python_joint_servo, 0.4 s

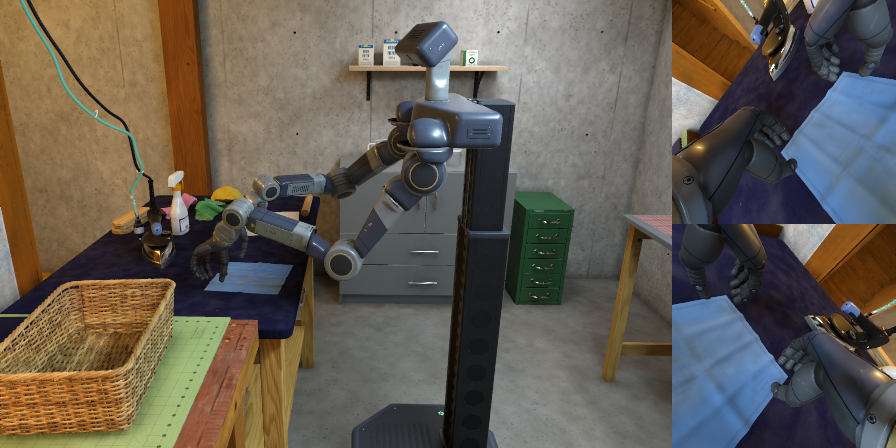R joints 27 57 -72 72 38 -61 25, 624 -94 896, 0 0 -100, 96 29 0, 30, tips 15 24 124, 21 69 125, 4 69 126, -12 71 122, -28 72 109. L joints -7 42 -5 64 13 -70 -16, 641 67 897, 0 0 -100, -89 46 0, 31, tips 15 -24 124, 21 -70 126, 4 -70 125, -12 -71 122, -28 -73 109. Torso joints 619. Base. Camera 241 1424 1511, 4 -95 -32, -100 -4 0
right.servo_j([0.463, 0.990, -1.250, 1.257, 0.657, -1.057, 0.438])
right.gripper.move(0.030)
right.move_thumb(0.015, 0.024, 0.124)
right.move_index(0.021, 0.069, 0.125)
right.move_middle(0.004, 0.069, 0.126)
right.move_ring(-0.012, 0.071, 0.122)
right.move_little(-0.028, 0.072, 0.109)
left.servo_j([-0.120, 0.738, -0.080, 1.114, 0.233, -1.223, -0.284])
left.gripper.move(0.031)
left.move_thumb(0.015, -0.024, 0.124)
left.move_index(0.021, -0.070, 0.126)
left.move_middle(0.004, -0.070, 0.125)
left.move_ring(-0.012, -0.071, 0.122)
left.move_little(-0.028, -0.073, 0.109)
torso.move(0.619)
base.move(0.000, 0.000, 0.000)

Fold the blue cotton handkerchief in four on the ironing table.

right.servo_j([0.461, 0.977, -1.255, 1.247, 0.647, -1.041, 0.437])
right.move_index(0.021, 0.070, 0.125)
right.move_middle(0.004, 0.070, 0.126)
right.move_little(-0.028, 0.073, 0.109)
left.servo_j([-0.120, 0.727, -0.080, 1.104, 0.235, -1.204, -0.289])
left.move_thumb(0.015, -0.024, 0.125)
left.move_index(0.021, -0.069, 0.126)
